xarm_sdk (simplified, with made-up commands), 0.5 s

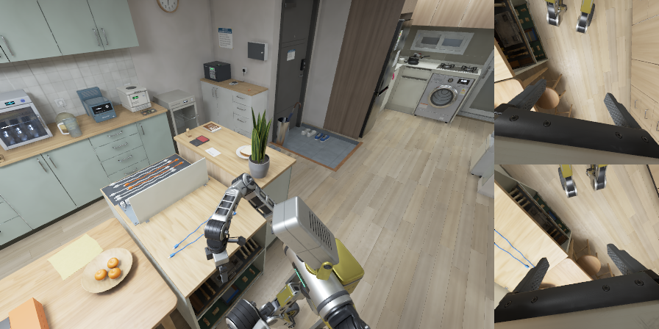R 389 -130 352, 0 0 -100, 0 100 0, 110. L 390 130 351, 0 0 -100, 0 100 0, 110. Base. Camera 444 316 1151, -28 -75 -60, -94 35 0
right.set_servo_cartesian([389.5, -130.3, 352.2, 179.8, 0.2, -180.0])
right.set_gripper_position(850)
left.set_servo_cartesian([389.6, 130.1, 350.6, -179.9, 0.0, 180.0])
left.set_gripper_position(850)
base.move(0.0, 0.0, 0.0)

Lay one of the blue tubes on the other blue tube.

right.set_servo_cartesian([389.1, -131.4, 352.2, 179.8, 0.2, -180.0])
left.set_servo_cartesian([389.9, 129.2, 350.4, -179.9, 0.0, 180.0])
base.move(14.9, -1.5, -13.6)
